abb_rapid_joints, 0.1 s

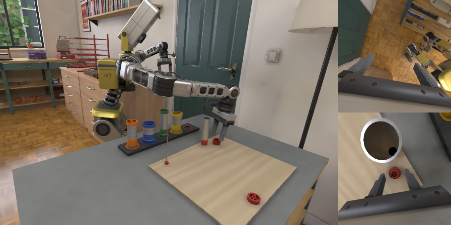R joints 79 59 -84 69 -95 95 -4, 470 -442 51, -17 -4 -99, -24 97 0, 52. L joints 105 86 -78 133 -70 99 3, 299 295 226, 11 -13 -98, -74 -68 0, 110. Torso joints 312. Base. Camera 145 -1204 427, 12 94 -32, 99 -11 4
T_ROB_R: MoveAbsJ [78.8,58.6,-83.8,68.9,-94.7,94.5,-3.8], vmax, fine, tool0;
T_ROB_R: g_MoveTo 51.8;
T_ROB_L: MoveAbsJ [105.3,85.8,-77.6,132.6,-69.9,99.2,2.9], vmax, fine, tool0;
T_ROB_L: g_MoveTo 110.0;
Set_torso [312.1];
Set_base [0.0,0.0,0.0];

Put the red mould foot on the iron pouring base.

T_ROB_R: MoveAbsJ [77.1,57.9,-84.1,67.8,-95.0,92.5,-4.2], vmax, fine, tool0;
